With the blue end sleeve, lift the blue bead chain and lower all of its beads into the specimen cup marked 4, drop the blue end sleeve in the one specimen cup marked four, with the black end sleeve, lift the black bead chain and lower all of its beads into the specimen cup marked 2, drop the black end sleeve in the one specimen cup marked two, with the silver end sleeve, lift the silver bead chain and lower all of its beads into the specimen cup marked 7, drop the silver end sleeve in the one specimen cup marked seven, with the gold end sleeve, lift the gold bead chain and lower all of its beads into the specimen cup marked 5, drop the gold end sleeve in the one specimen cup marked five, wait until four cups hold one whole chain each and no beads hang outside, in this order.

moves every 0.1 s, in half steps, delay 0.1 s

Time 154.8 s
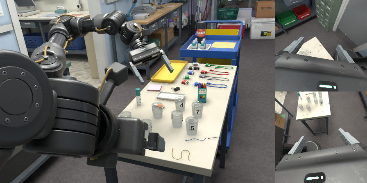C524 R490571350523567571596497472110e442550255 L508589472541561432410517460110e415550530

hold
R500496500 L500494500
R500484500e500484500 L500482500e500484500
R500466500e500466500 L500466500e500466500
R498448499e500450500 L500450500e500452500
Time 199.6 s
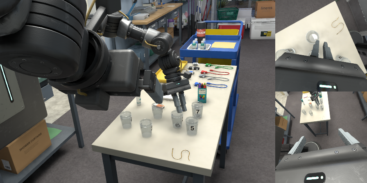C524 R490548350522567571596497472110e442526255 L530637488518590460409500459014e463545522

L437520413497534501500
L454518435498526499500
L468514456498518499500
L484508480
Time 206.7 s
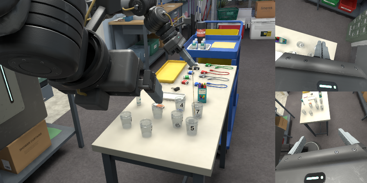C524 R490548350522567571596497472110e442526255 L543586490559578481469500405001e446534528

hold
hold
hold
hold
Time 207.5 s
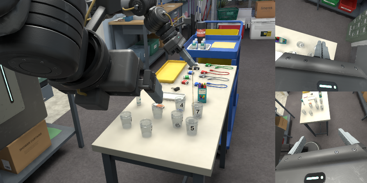C524 R490548350522567571596497472110e442526255 L543586490559578481469500405001e446534528

hold
hold
hold
hold
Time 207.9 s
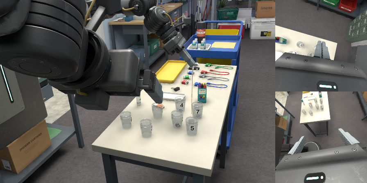C524 R490548350522567571596497472110e442526255 L543586490559578481469500405001e446534528

hold
hold
L500514500501500503500
L500532500
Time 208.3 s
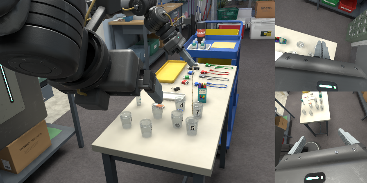C524 R490548350522567571596497472110e442526255 L543586490559578481469500405001e446534528

L500564500503500507500
L499588502504500509500
L499602502504500512500
L499602502502500511500
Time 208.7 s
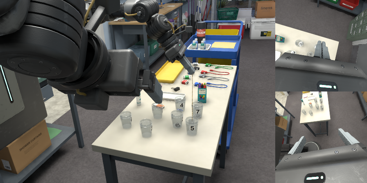C524 R490548350523567571596497472110e442526255 L543596490556581482469500405001e448535528

L498600499502500511500
L498602499505500510500
L498612499504500512500
L500620500504500512500
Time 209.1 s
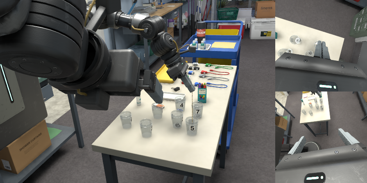C524 R490548350523567571596497472110e442526255 L543616490550585483469500405001e455538526

L502622501504498512500
L503616499506498513500
L501594498
L498572499
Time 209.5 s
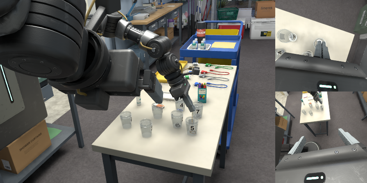C524 R490548350523567571596497472110e442526255 L544638490542590486469500405001e464547522

L497550501502500501500
L498534499502500501515
L498520499500500500507
L500508500500500500500
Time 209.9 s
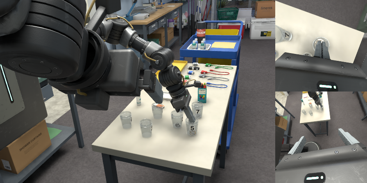C524 R490548350523567571596497472110e442526255 L543650490540591487469500405001e468552519

hold
hold
hold
hold
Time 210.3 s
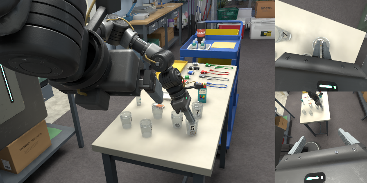C524 R490548350522567571596497472110e442526255 L544651490540591487469500405007e468553519

hold
L500498500
L500486500
L500470500
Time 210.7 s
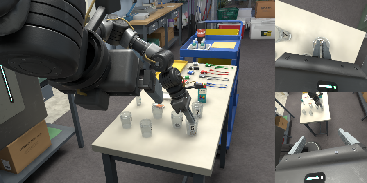C524 R490548350522567571596497472110e442526255 L544651490540591487469500405007e468553519

L494438501499500497500
L486412503498500496540
L473392509497500493540
L459390512496502491540
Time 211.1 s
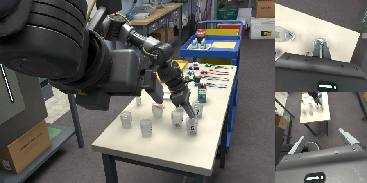C524 R490548350522567571596497472110e442526255 L543641491541590487470500405007e464548522

L447396516496502491528e419436531
L447408516497500493500
L458430514496500495500
L472454511498500496500
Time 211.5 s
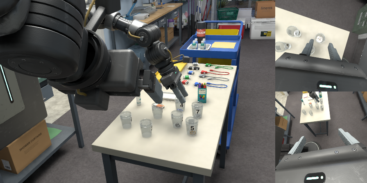C524 R490548350522567571596497472110e442526255 L534622493546587485469500405049e450536527

L488478504
hold
hold
hold
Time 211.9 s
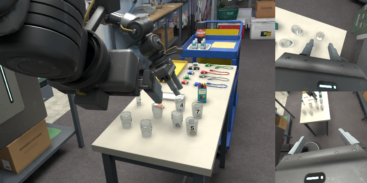C524 R490548350522567571596497472110e442526255 L530615494548586484469500405049e444532528

L498500499
hold
hold
hold
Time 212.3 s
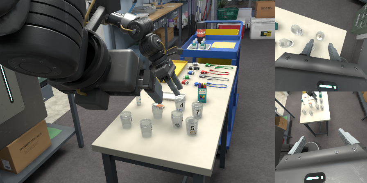C524 R490548350523567571596497472110e442526255 L530616494548586484469500405049e444532528

hold
hold
hold
hold
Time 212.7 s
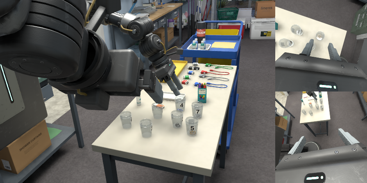C524 R490548350522567571596497472110e442526255 L530616494548586484469500405049e444532528

hold
hold
hold
hold
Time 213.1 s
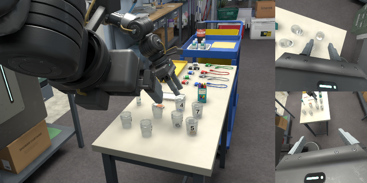C524 R490548350522567571596497472110e442526255 L530616494548586484469500405049e444532528

hold
hold
hold
hold
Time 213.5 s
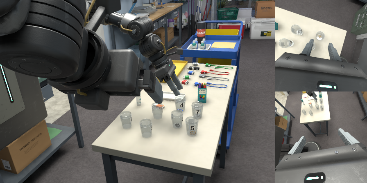C524 R490548350522567571596497472110e442526255 L530616494548586484469500405049e444532528

done
